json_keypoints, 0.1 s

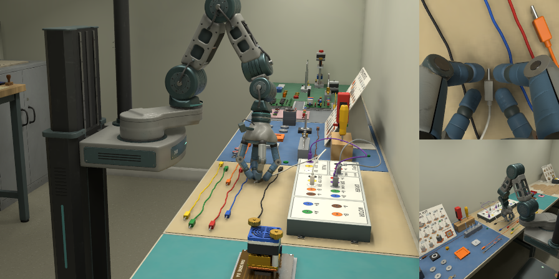R 428 -10 25, -1 -32 -95, -31 90 -30, 26, tips 0 -21 156, 20 0 156, 0 24 156, -28 0 158. Base. Camera 617 -1551 525, -21 95 -24, 98 22 1
{"arm": {"points": [428.8, 28.1, 139.0, 435.2, -31.1, 32.3, 420.9, 10.3, 18.4], "thumb": [0.0, -20.9, 155.8], "index": [19.9, 0.0, 155.9], "middle": [0.0, 24.1, 155.9], "ring": [-28.0, 0.0, 157.7]}, "base": [0.0, 0.0, 0.000]}

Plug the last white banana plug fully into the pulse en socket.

{"arm": {"points": [428.8, 28.2, 144.5, 435.9, -33.1, 38.5, 420.2, 12.5, 23.2], "thumb": [0.0, -24.0, 156.9], "index": [24.9, 0.0, 157.5], "middle": [0.0, 25.6, 157.1], "ring": [-26.0, 0.0, 157.2]}}
